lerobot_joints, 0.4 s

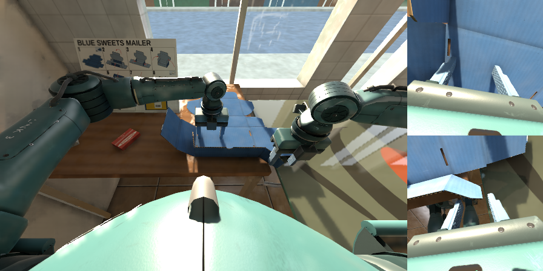R joints 107 66 -108 136 92 -83 69, 318 -235 62, 1 0 -100, -1 -100 0, 50. L joints 87 8 -95 82 88 -85 73, 461 -27 15, 0 0 -100, -1 -100 0, 74. Torso joints 273. Base. Head 0 49. Camera 106 0 419, 66 0 -75, 0 -100 0
{"right_j1.pos": 106.7, "right_j2.pos": 66.1, "right_j3.pos": -108.2, "right_j4.pos": 135.6, "right_j5.pos": 92.2, "right_j6.pos": -83.1, "right_j7.pos": 69.0, "right_grip.pos": 46, "left_j1.pos": 87.0, "left_j2.pos": 8.3, "left_j3.pos": -94.6, "left_j4.pos": 81.7, "left_j5.pos": 88.0, "left_j6.pos": -84.7, "left_j7.pos": 73.0, "left_grip.pos": 67, "t1.pos": 273.5, "forward.pos": 0.0, "left.pos": 0.0, "turn_left.pos": 0.0, "pan.pos": 0.0, "tilt.pos": 48.8}

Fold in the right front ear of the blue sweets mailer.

{"right_j1.pos": 104.2, "right_j2.pos": 66.5, "right_j3.pos": -109.6, "right_j4.pos": 135.5, "right_j5.pos": 89.0, "right_j6.pos": -81.3, "right_j7.pos": 68.7, "right_grip.pos": 46, "left_j1.pos": 86.0, "left_j2.pos": 7.9, "left_j3.pos": -95.3, "left_j4.pos": 80.9, "left_j5.pos": 87.5, "left_j6.pos": -84.0, "left_j7.pos": 72.6, "left_grip.pos": 68, "t1.pos": 272.6, "forward.pos": 0.0, "left.pos": 0.0, "turn_left.pos": 0.0, "pan.pos": -0.1, "tilt.pos": 48.7}
